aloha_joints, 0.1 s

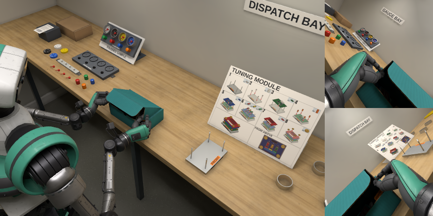R joints 8 33 -42 116 -61 -54 163, 517 -110 979, 85 51 -10, 52 -83 17, 0, tips 18 37 125, 16 52 126, 7 45 62, -10 43 56, -22 42 51. L joints 23 41 -61 116 -57 -69 171, 513 105 978, 87 -48 -10, -49 -85 -17, 0, tips 19 -38 124, 17 -53 124, 7 -45 63, -10 -43 56, -22 -42 51. Torso joints 298. Base. Camera -103 -790 1886, 54 50 -68, 68 -73 0
[0.402, 0.712, -1.060, 2.021, -0.987, -1.203, 2.987, 0.00, 0.019, -0.038, 0.124, 0.017, -0.053, 0.124, 0.007, -0.045, 0.063, -0.010, -0.043, 0.056, -0.022, -0.042, 0.051, 0.135, 0.576, -0.736, 2.031, -1.067, -0.940, 2.848, 0.00, 0.018, 0.037, 0.125, 0.016, 0.052, 0.126, 0.007, 0.045, 0.062, -0.010, 0.043, 0.056, -0.022, 0.042, 0.051, 0.298, 0.000, 0.000, 0.000]

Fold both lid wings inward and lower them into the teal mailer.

[0.401, 0.727, -1.062, 2.024, -0.979, -1.186, 2.992, 0.00, 0.016, -0.052, 0.120, 0.018, -0.044, 0.121, 0.007, -0.044, 0.063, -0.010, -0.043, 0.056, -0.022, -0.042, 0.051, 0.135, 0.586, -0.736, 2.032, -1.054, -0.924, 2.849, 0.00, 0.018, 0.036, 0.125, 0.016, 0.054, 0.126, 0.007, 0.045, 0.063, -0.010, 0.043, 0.056, -0.021, 0.041, 0.051, 0.298, 0.000, 0.000, 0.000]
